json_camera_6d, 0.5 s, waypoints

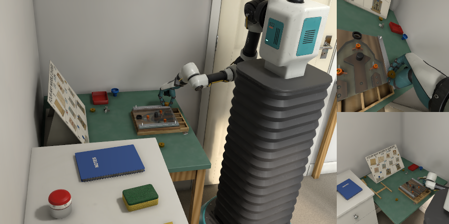R -8 -45 1955, -6 87 49, -89 -27 37, 20, tips 15 29 125, 24 62 126, 6 65 125, -10 40 66, -21 39 60. Base. Camera 978, 6 -87 -49
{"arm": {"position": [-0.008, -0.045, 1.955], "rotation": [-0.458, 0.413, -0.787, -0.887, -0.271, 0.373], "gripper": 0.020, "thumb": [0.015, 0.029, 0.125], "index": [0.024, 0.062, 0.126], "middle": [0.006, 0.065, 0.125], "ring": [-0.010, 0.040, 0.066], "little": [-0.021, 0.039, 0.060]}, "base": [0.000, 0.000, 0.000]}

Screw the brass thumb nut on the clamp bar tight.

{"arm": {"position": [-0.008, -0.044, 1.956], "rotation": [-0.615, 0.352, -0.705, -0.786, -0.342, 0.515], "gripper": 0.002, "thumb": [0.020, 0.067, 0.107], "index": [0.021, 0.045, 0.118], "middle": [0.006, 0.046, 0.116], "ring": [-0.010, 0.040, 0.061], "little": [-0.020, 0.040, 0.055]}, "base": [0.000, 0.000, 0.000]}
